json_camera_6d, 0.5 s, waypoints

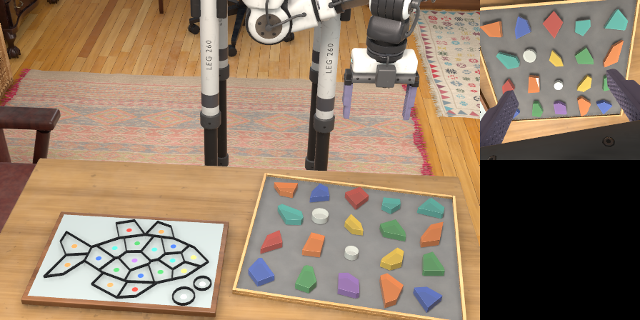R 256 -91 1258, 0 80 60, 100 2 -3, 100. Base. Camera 946, 0 -80 -60
{"arm": {"position": [0.256, -0.091, 1.258], "rotation": [0.039, -0.597, 0.801, 0.999, 0.023, -0.032], "gripper": 0.100}, "base": [0.000, 0.000, 0.000]}

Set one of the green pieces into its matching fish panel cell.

{"arm": {"position": [0.290, 0.045, 1.314], "rotation": [-0.198, -0.586, 0.786, 0.980, -0.124, 0.155], "gripper": 0.049}, "base": [0.000, 0.000, 0.000]}
